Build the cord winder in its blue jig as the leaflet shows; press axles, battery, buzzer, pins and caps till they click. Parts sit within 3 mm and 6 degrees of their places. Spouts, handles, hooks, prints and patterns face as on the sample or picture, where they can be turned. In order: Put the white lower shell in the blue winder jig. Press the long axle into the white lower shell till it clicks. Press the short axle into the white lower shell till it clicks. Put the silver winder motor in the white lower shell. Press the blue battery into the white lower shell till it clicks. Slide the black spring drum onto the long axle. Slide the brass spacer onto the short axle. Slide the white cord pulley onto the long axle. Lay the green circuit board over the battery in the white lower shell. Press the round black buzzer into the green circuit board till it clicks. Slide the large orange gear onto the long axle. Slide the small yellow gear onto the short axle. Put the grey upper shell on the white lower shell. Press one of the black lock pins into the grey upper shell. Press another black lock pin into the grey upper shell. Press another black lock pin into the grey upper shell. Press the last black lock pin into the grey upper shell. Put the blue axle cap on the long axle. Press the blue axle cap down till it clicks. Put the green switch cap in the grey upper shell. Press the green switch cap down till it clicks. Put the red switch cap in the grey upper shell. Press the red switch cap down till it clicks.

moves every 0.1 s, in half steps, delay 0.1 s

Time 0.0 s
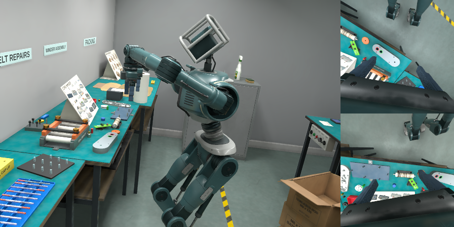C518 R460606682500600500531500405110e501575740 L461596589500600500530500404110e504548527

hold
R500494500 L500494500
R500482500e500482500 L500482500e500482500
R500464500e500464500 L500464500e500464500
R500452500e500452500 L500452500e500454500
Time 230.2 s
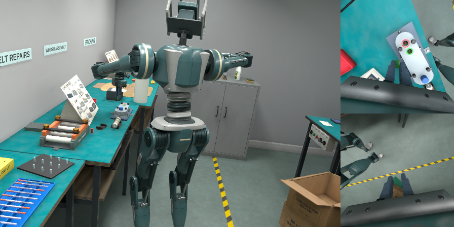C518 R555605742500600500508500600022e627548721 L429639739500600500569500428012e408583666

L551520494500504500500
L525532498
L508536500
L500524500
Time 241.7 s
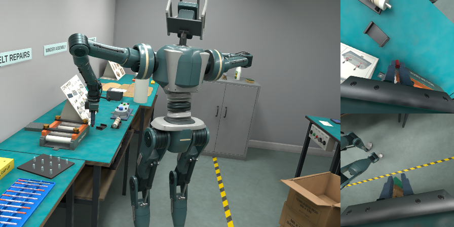C518 R555605742500600501508499600022e627548721 L410649630501600500529500404012e403539579

L523474590500508500500
L526482603500508500500
L527486610500508500500
L526488611500510500500
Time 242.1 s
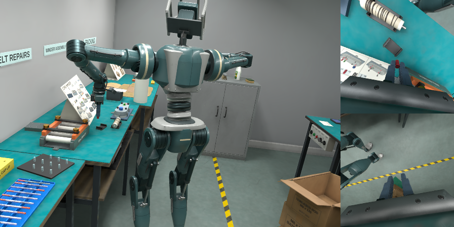C518 R555605742500600501508499600022e627548721 L414643648501600500525500403012e398549585

L529488610500510500500
L529488610500510500500e479574602
L529488610502508500500e488564606
L529490610502508500500
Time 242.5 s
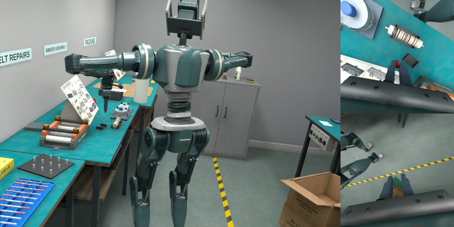C518 R555605742500600501508499600022e627548721 L420640671501600500518500402012e391567604

L529492608500510500500
L527490610500510500500
L527490610502510500500
L529492610502510500500
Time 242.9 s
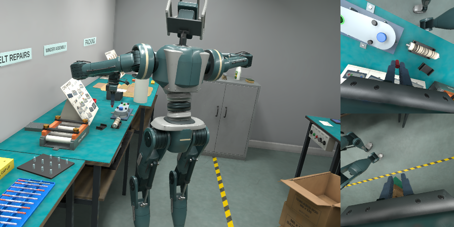C518 R555605742500600501508499600022e627548721 L426638695501600499511499401012e392578627

L529494610502508500500
L529494610502508500500
L527494608500510500500
L527494608500510500500
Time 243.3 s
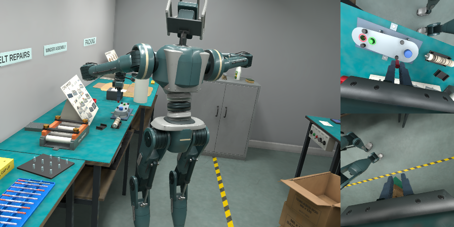C518 R555605742500600501508499600022e627548721 L432636718501600500505500400012e399583650

L528500606502508500500
L525510599502508500500
L517524572502506500500
L508538543502504500500
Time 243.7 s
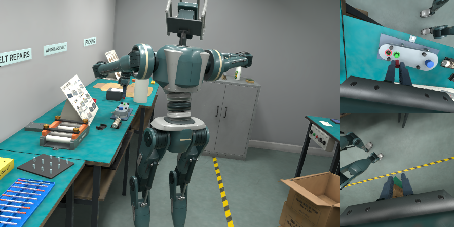C518 R555605742500600501508499600022e627548721 L437636740501600499498499400012e411582670

L502544517
L499542504
L500526500
hold
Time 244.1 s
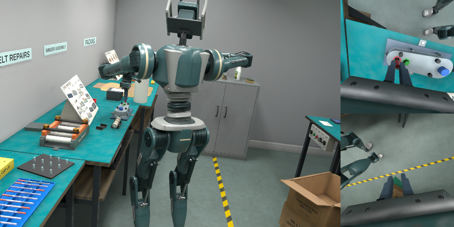C518 R555605742500600501508499600022e627548721 L439644746501600500496500400012e416584674

hold
hold
L498500500500500500490
L498504500
L498508501
